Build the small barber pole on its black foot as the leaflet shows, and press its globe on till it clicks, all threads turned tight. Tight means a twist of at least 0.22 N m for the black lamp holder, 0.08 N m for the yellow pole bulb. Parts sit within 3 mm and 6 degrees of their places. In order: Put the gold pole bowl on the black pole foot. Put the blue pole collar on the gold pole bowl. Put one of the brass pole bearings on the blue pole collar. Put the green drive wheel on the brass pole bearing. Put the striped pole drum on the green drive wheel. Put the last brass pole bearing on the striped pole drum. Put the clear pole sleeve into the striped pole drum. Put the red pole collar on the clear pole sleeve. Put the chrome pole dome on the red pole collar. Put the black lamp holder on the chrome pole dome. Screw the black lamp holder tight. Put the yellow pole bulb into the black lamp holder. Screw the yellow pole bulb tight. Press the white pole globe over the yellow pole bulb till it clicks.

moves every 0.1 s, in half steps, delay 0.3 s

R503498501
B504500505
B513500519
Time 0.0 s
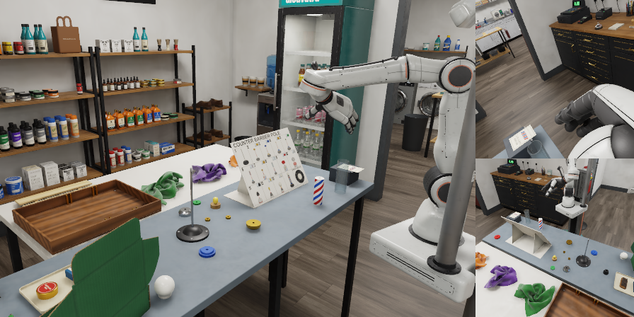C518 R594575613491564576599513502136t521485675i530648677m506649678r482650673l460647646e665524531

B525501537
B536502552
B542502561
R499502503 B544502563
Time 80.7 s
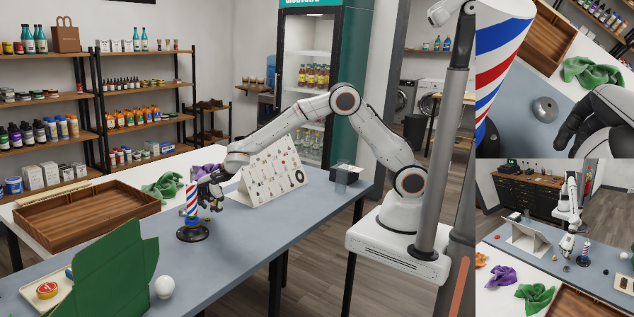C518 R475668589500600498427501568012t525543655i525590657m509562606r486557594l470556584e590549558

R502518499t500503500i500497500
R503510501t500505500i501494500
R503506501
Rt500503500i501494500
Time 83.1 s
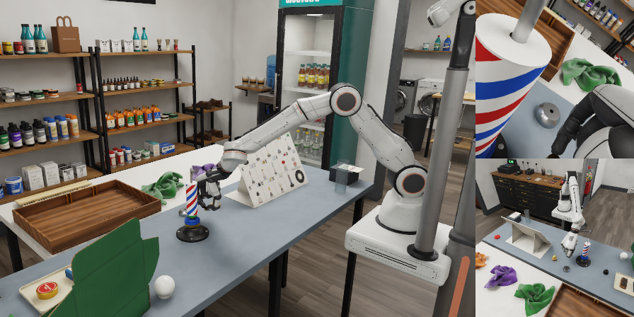C518 R473656584499600498432500573005t524547655i525583657m509564589r486561580l469560573e594545554

R491392458499518498500t502515493i503486493
R491394457499516498500t502516493i503485493m500500501
R488396453500516500500t502517492i503485492
R486406454499514498500i502484492
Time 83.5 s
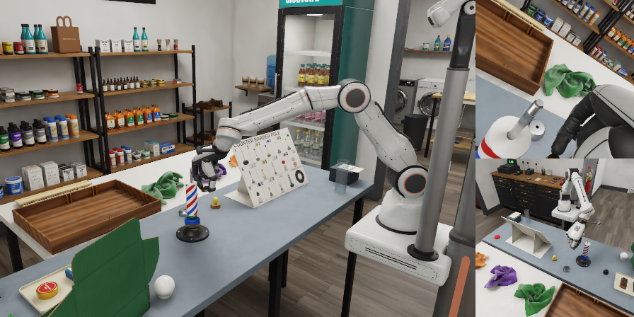C518 R472633576499600499444500583005t524547655i525583657m509564589r486561580l469559573e596543549

R485424459499512498500t502518492i503484491
R489446470
R496474484499502498500
R501490496500502500500
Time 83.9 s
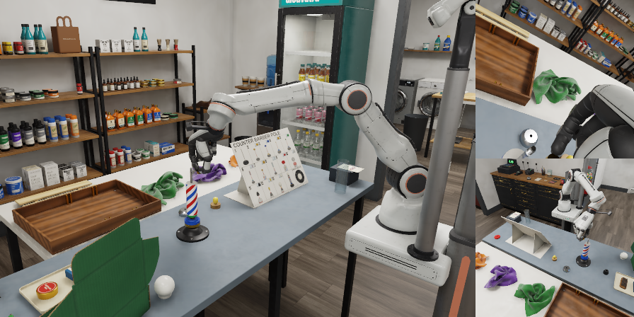C518 R468612566498600499454501589005t524547655i525583658m509564590r486561580l469559573e592546545

hold
R504498499500500500500t502514493i501486493m500500499l500500499
R502498499t502512494i501488494r500501499
R494498496498500501500t502514493i502486493
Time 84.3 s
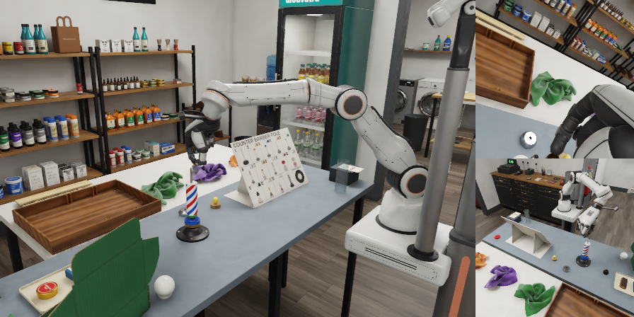C518 R467607563499600499456501590005t524547655i527583658m509564590r486561580l469559573e591548544

R487498492t502515493i503486492l501500500
R483498489497500503500
R485500488
R493502492499500503500
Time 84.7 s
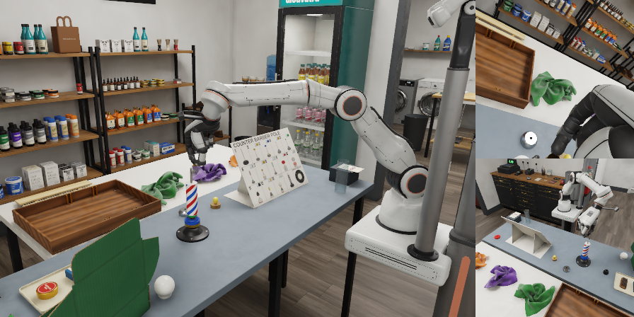C518 R466607562499600498456501590005t524547655i526583658m509564589r486562579l468560572e589549544

R499504496
R504508501
R504508501
R501504504
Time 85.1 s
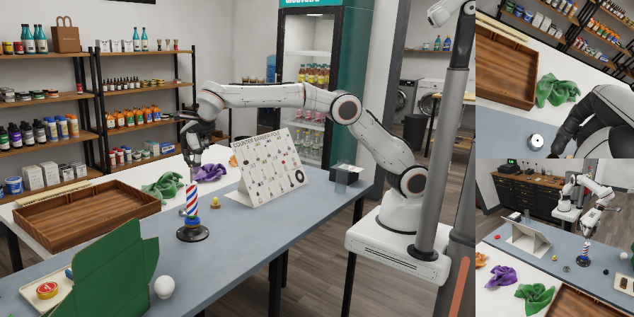C518 R463608560497600497456502590005t524547655i526583658m509564589r486562579l469560572e587551543

R499506504t503518491i503483491
R500506506t503521489i503481489
R500504506
hold
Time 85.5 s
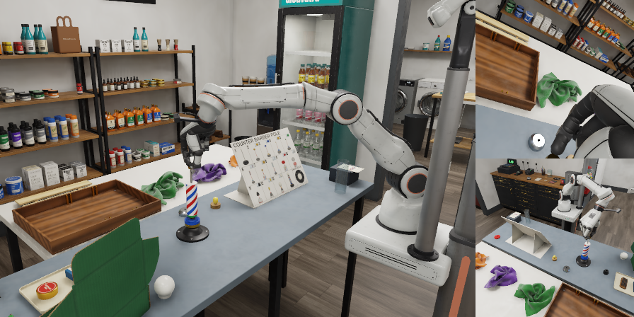C518 R463609560497600497456501590005t524547655i526583658m509564589r486562579l469560572e587551543

Rt504524487i505478487
Rt504527485i505476485
Rt505530483i506474483
Rt505531482i506473482
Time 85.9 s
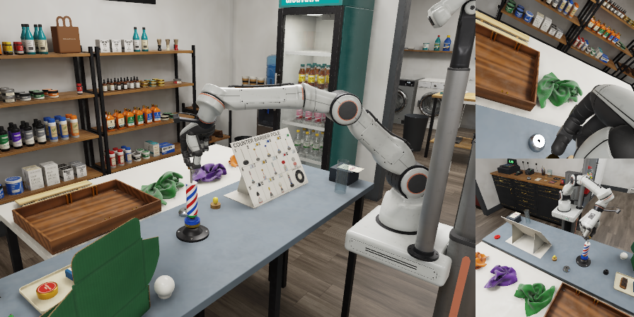C518 R462610561497600497456502590005t525547655i525583657m509564589r486562579l469560572e587552544

R503504503
R504506501
R504510501
R504514501
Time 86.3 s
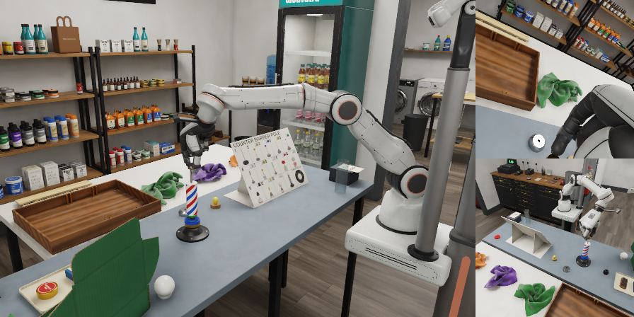C518 R462610561497600497456502590005t525547655i526583657m509564589r486562579l469560572e587551544

R504518501
R504522501
R504528501
R503532501
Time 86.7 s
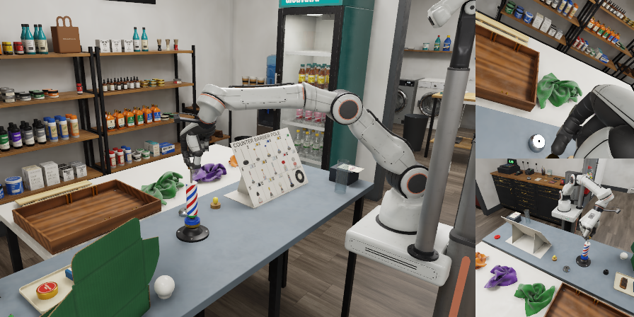C518 R462610561496600497456501590005t525547655i526583657m509564589r486562579l469560572e587551543

R503534501
R504534501
R504530501
hold
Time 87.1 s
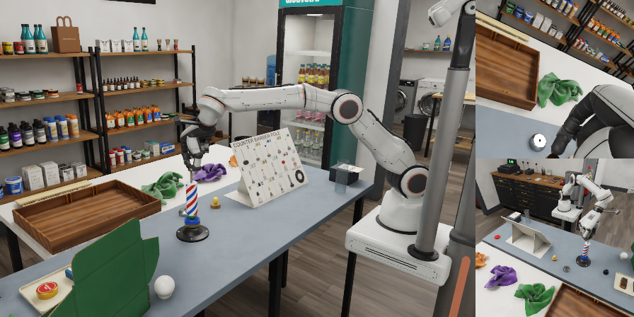C518 R462612561496600497456501590005t525547655i526583657m509564589r486562579l469560572e587551544

hold
hold
R503532501
R503546501
R504558501499500498500t503530483i506472482
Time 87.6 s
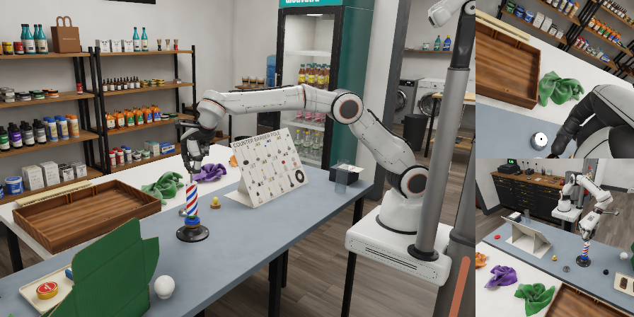C518 R462614561496600497456501590005t525547655i526583657m509564589r486562579l469560572e587551544

R504560501
R504556501
R504550501
R504542501
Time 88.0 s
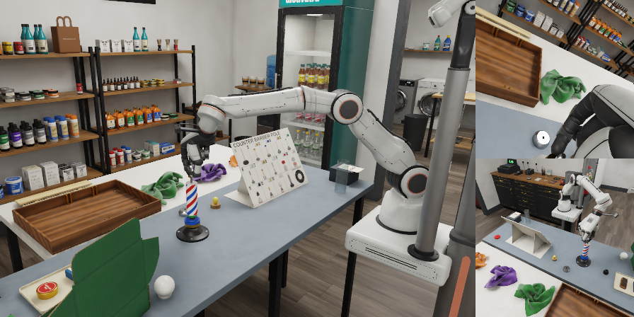C518 R462620561496600497456501590005t525547655i526583657m509564589r486562579l469560572e587551544

R504542501
R504540501
hold
hold
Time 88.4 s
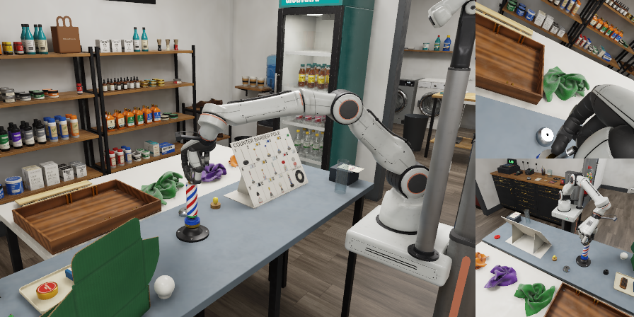C518 R462624561496600497456501590006t524547654i525583657m509564589r486562579l469560572e587551544

R504522501t502516494i503485492
R504510501t500500501i500499500
R504508501t500499500i500501500
R504504501i500500501
R507488502t500499500i500501500
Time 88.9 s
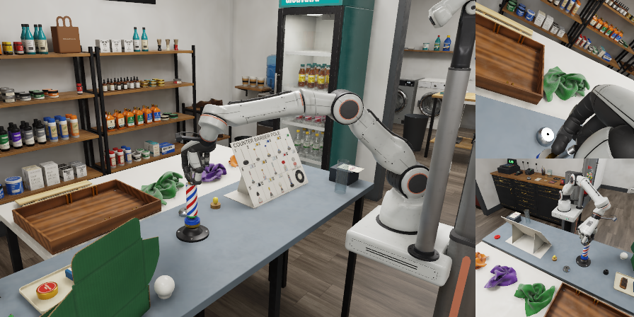C518 R462624561496600497456501590006t524547654i525583657m509564589r486562579l469560572e587551544

R512468504500502500500t500498500i500502500
R531452516501506502500t500492500i499510499m500499504r500499502l500499502
R553446530499512503500t499487501i498515499m500498509r500495505l502496504
R576454545499520503500t495485511i497517505m500497511r500498507l500498506
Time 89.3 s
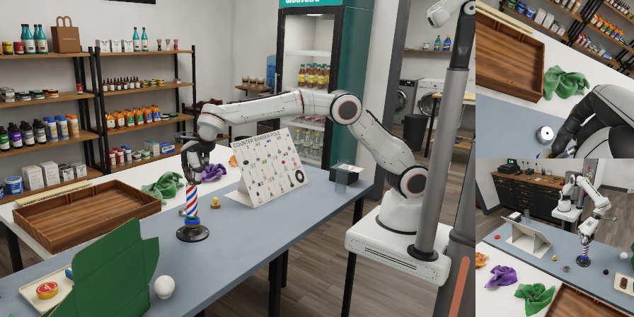C518 R463623561497600497456502590007t524545654i525584657m509564589r486562579l469560572e588550544

R591466552499526503500t496487517i497511511m500499510r500496507l501499504
R598480554498528501500t497492512i498508510m500500507r500499508l501499508
R602486555500528500500t497498502i499504506r500499506l501499506
R601494557501530502500t498500499i500502502r500501504l501500505
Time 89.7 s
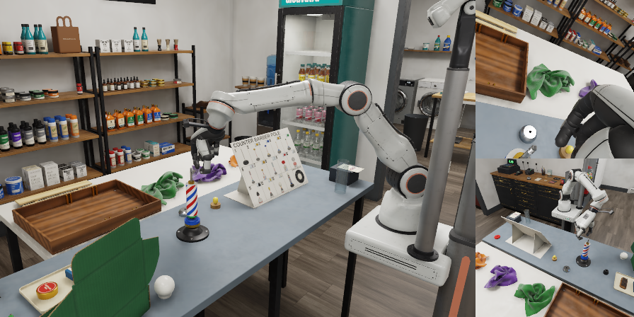C518 R475613569494600496467501594030t521530661i523602660m509561600r486558585l469557577e600540546

R601498555501530502500t499500499l500500502
R603500557500530500500t503499499m500500501r500500501
R601502555502528499500
R601504557502530499500t502500500
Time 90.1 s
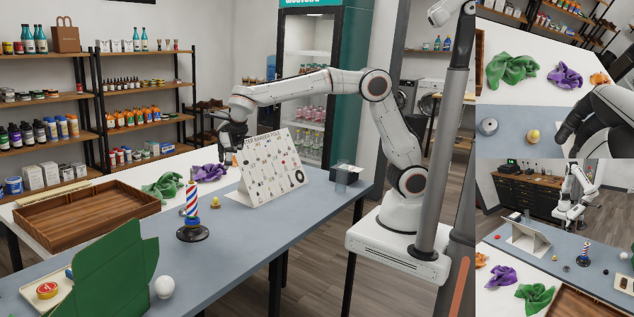C518 R496611581490599497488502599038t518525668i521608669m509561605r486557593l470556584e616531549

R603506557500530500500
R603508557501530502500
R603510557503530501500
R603510557502530499500
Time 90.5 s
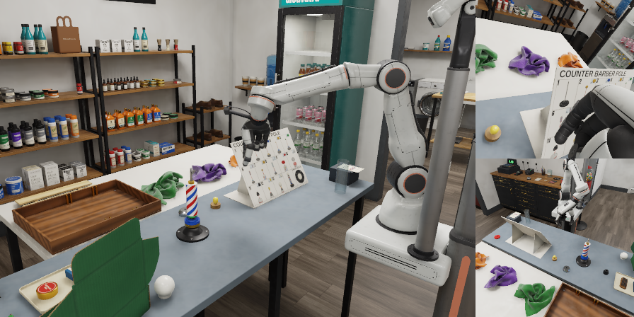C518 R519612594487599499511502599038t521525668i521608669m509561605r486557594l469555585e629526551

R600510553502530499500
R601512555502530499500
R601514555503530501500
R601514555504530501500
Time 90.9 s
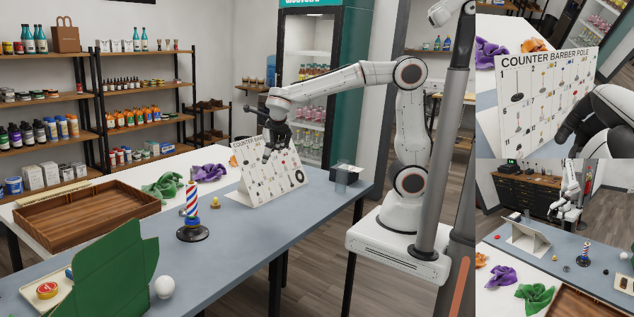C518 R541614607485599503532502595038t521525668i521608669m509561606r486557594l469555585e642524550

R601514555504530499500
R600514553502530499500
R600512553503530501500
R601512555504530501500
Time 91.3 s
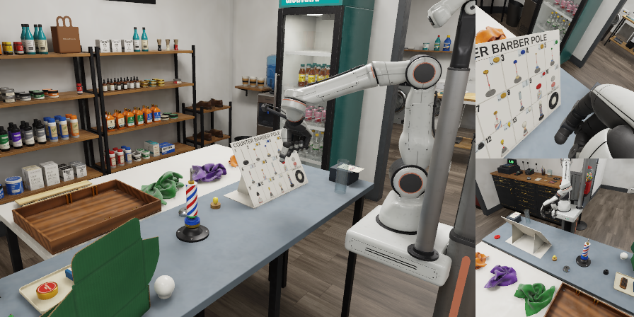C518 R562617619484598507552502586038t521525668i521608669m509561606r486557594l469555585e651523548

R598512554504530499500
R598514554504530499500
R599512556504530501500
R601512555506530498500
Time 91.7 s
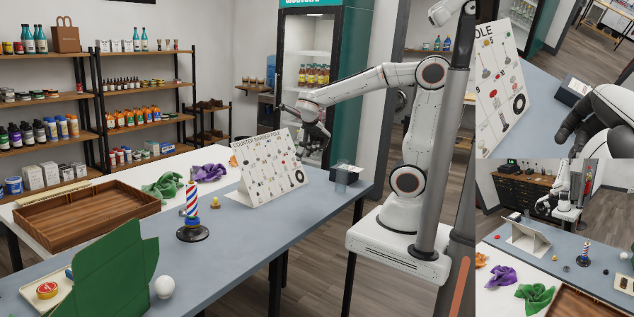C518 R580620629484598511567503574038t521525668i521608669m509561606r486557594l469555585e657524545

R601512555506530498500
R598512554506530498500
R598512554504530499500
R595512553504530499500
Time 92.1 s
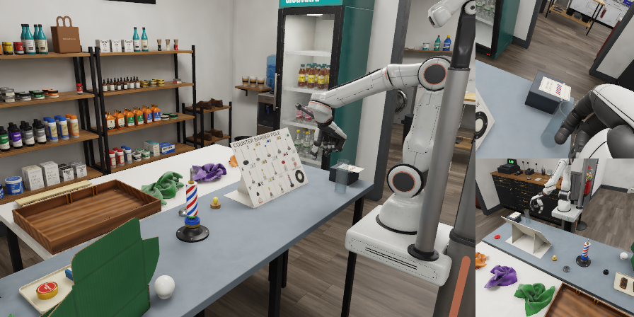C518 R604623643486598517582502557038t521525668i521608669m509561606r486557594l469555585e658524542

R591510552506528498500
R575508543506524498500
R553506530504516499500
R527502516503510497500
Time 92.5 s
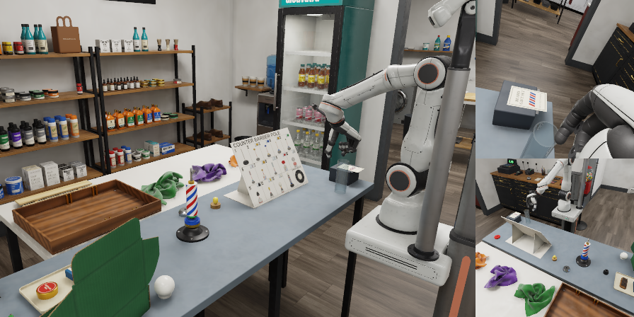C518 R624626654489597522592502538038t521525668i521608669m509561606r486557594l469555585e654523544

R508500506
R501500502
hold
hold
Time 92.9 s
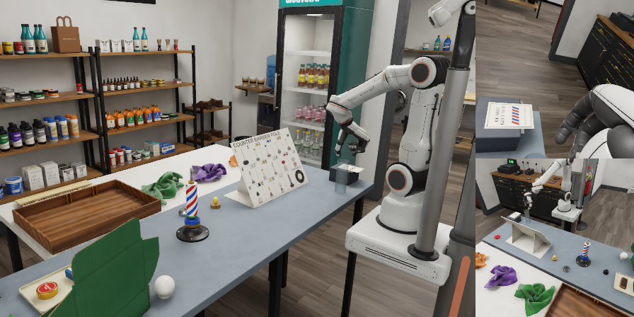C518 R632626658491597524595501531038t521525668i521608669m509561606r486557594l470555585e653523546

hold
R498500501
hold
R498500501
hold
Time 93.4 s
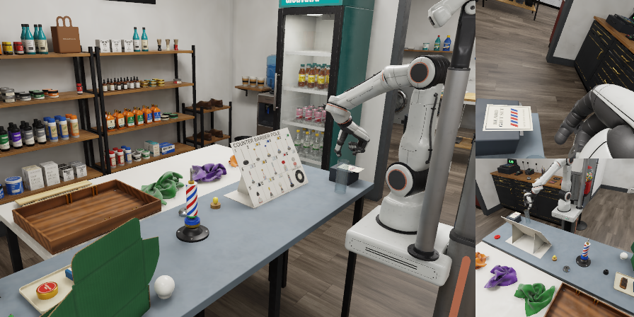C518 R632627659492597524595500531038t521525668i521608669m509561606r486557594l469555585e652523546

hold
hold
R497514503
R494530508
R494540508
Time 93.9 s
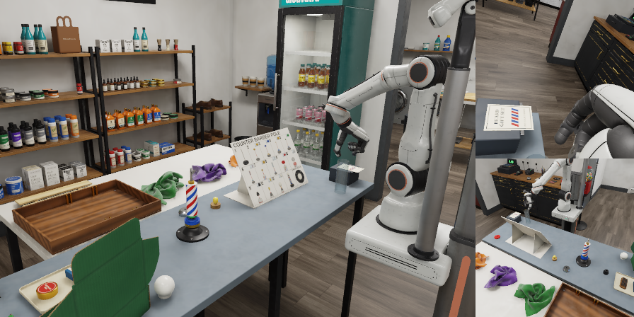C518 R631627659492597524595500531038t521525668i521608669m509561606r486557594l469555585e652523547

R496538508
R498534507
R498530507
R499526504
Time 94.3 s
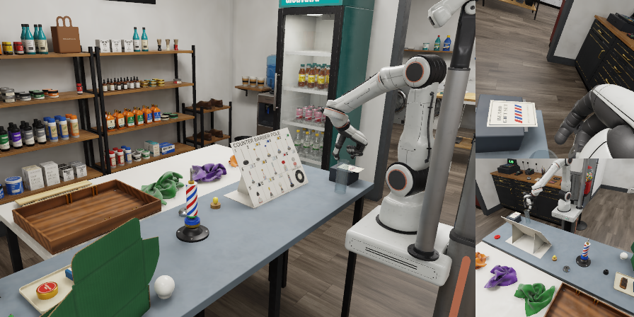C518 R630633660492597524595500530038t521525668i521608669m509561606r486557594l469555585e649523552

R500520500t500502496i500497495
R500512500t502508487i502492488
R500506500t502510490i501493494
Rt500502500i500499500m500500499r500500499l501500499
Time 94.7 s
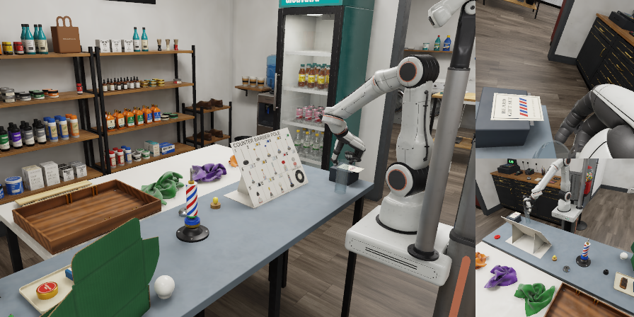C518 R630640662492597524595500531038t521525668i521608669m509561606r486557594l470555585e647524556

Rt499502504i500496502m500500496r500500496l501501496
Rt500505503i501492500m500499495
Rt500507500i501493499m500500495r500500496l501501496
Rt501508497i501494497m500500495r500500496l501501497
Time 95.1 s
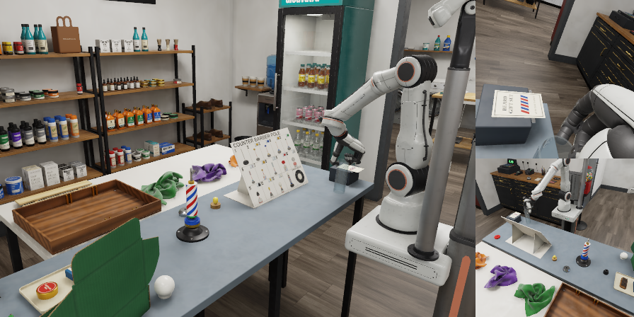C518 R630641662492597524595500531030t522531660i522603662m509561605r486557593l470555584e647524556

R502502499m500500495r500500496l500501497
R500498500m500500496r500501496l500501497
R497480497500498500500m500500496r500501496l500501497
R488460491500496500500m500500496r499501496l500501497
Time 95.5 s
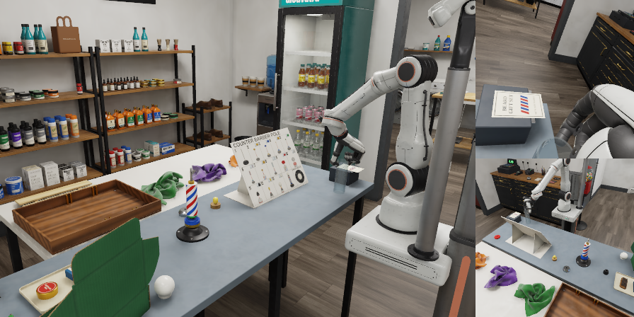C518 R630641662492597524595501531029t522531661i522601662m509561597r486557587l470557578e647524556

R467442480500488500500
R446436468500482500500t500507498m500501497r499501497l500501497
R430436459500476500500
R422442454500472500500i501493497m500502498r500502498
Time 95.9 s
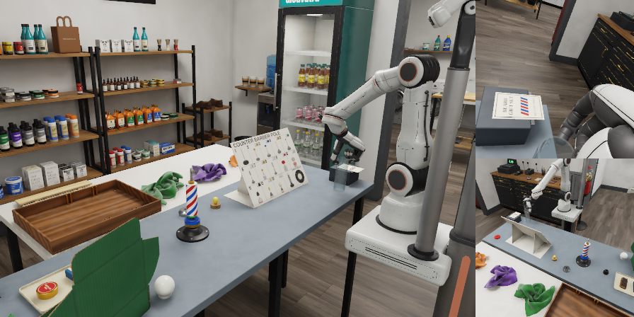C518 R628636660491597524595500533029t522531661i522602661m509561592r486558582l470559575e650523551

R417452451498470501500
R412456451499470503500
R410460450499468503500t501507498r500502500
R409460448498468501500
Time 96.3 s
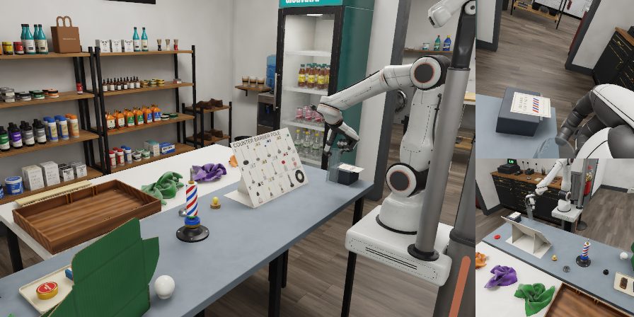C518 R610621650487597522586499552030t522531660i523601661m509563589r486560579l469559572e656524543

R412462449496468501500
R409464448497468503500
R409466448499468503500
R410466450499468503500
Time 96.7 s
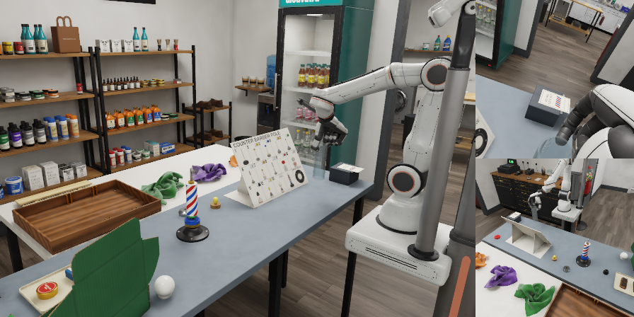C518 R593614640484597520574499567030t522531660i523601660m509564589r486561580l469559572e661524541

R407464448497468503500
R409466448497468503500
R410468450499468503500
R407468448499468503500
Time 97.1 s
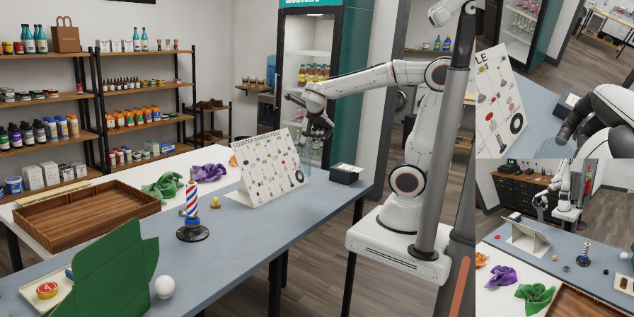C518 R570605627479597514554499584030t522531660i523601660m509564589r486561580l469559572e661524543

R407466448499468503500
R407468448499468503500
R410468450497468503500
R407468448497468503500
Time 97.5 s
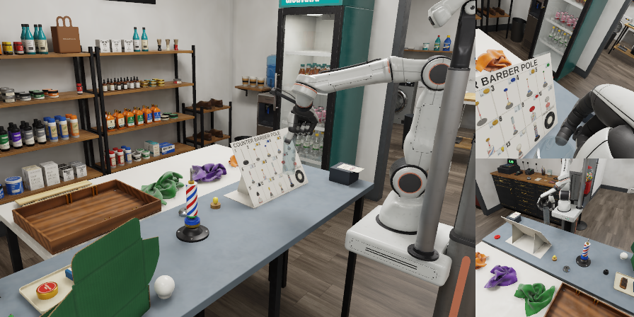C518 R553599616477597510536499593030t522531660i523601660m509564589r486561580l469559572e657523546

R407468448499470503500
R407468448499470503500
R410468450499468503500
R407468448499468503500
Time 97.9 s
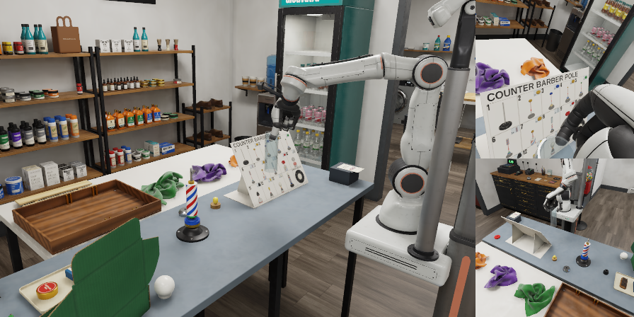C518 R530592603476597503512500599030t522531660i523601660m509564589r486561580l469559572e649523549

R406468446499468503500
R409468448499468503500
R412468449499468504500
R409468448498470505500
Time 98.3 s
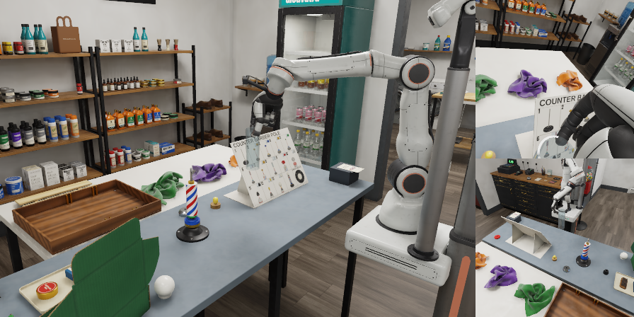C518 R510585591476597497489500599030t522531660i523601660m509564589r486561580l469559572e637524550

R408470446497470503500
R409470448499468503500
R409470448499468504500
R415472447499470504500
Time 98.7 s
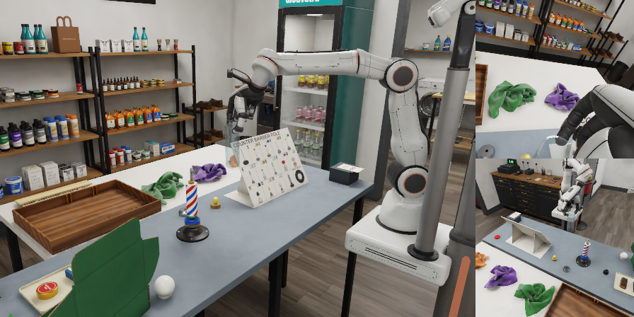C518 R493580580477597492470501595030t522531660i523601660m509564589r486561580l469559572e624528550

R434478458499476504500
R454484472499484504500
R476490485497492503500
hold
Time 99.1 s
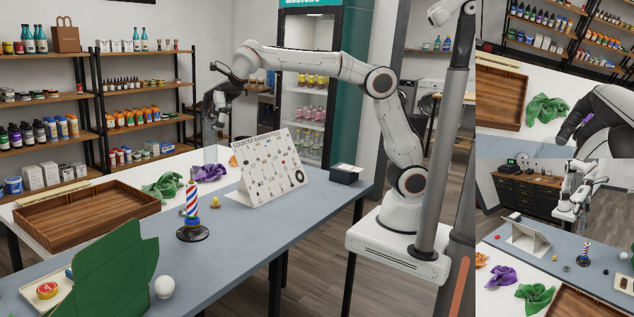C518 R475574568480597487449501586030t522531660i523601660m509564589r486561580l469559572e610534549

hold
hold
R503498501501500502500
hold
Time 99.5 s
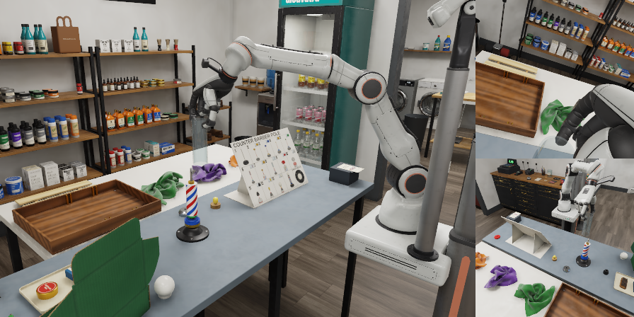C518 R470573565480597485445501583030t522531660i523601660m509564589r486561580l469559572e607535549

R495498493499500503500
R479500484500500506500
R469506479501500508500
R470512481500500506500t502507498
